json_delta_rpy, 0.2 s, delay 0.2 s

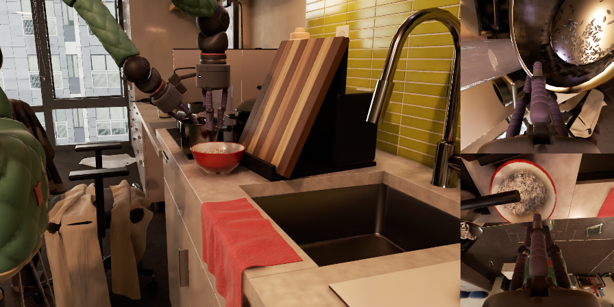R 581 -10 1044, -1 3 -100, 47 -88 -3, 19. L 588 286 1005, 70 22 -68, -34 -74 -58, 14. Camera 353 -933 1205, 27 93 -24, 96 -28 0

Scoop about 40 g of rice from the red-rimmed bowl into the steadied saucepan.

{"right": {"position": {"x": 5.5, "y": 22.0, "z": 13.5}, "rotation": {"roll": -7.9, "pitch": -1.3, "yaw": 1.5}, "grip": 0.00}, "left": {"position": {"x": 0.1, "y": 0.5, "z": -0.2}, "grip": 0.07}}
